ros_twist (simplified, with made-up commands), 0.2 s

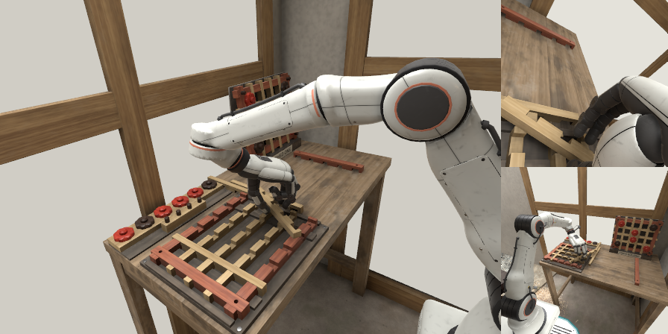R 583 -126 66, -8 -12 -99, -56 -81 15, 33, tips 21 39 176, 33 93 178, 9 94 178, -14 57 93, -30 55 84. Base. Camera 250 480 524, 50 -75 -44, -84 -53 -6

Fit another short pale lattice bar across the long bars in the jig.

twist: {linear: {x: -0.003, y: -0.005, z: 0.000}, angular: {x: 0.09, y: -0.08, z: -0.04}}
gripper: {position: 0.033}
thumb: {thumb_x: 0.000, thumb_y: 0.000, thumb_z: 0.000}
index: {index_x: 0.000, index_y: 0.000, index_z: 0.000}
middle: {middle_x: 0.000, middle_y: 0.000, middle_z: 0.000}
ring: {ring_x: 0.000, ring_y: 0.000, ring_z: 0.000}
little: {little_x: 0.000, little_y: 0.000, little_z: 0.000}
cmd_vel: {linear: {x: 0.000, y: 0.000}, angular: {z: 0.00}}
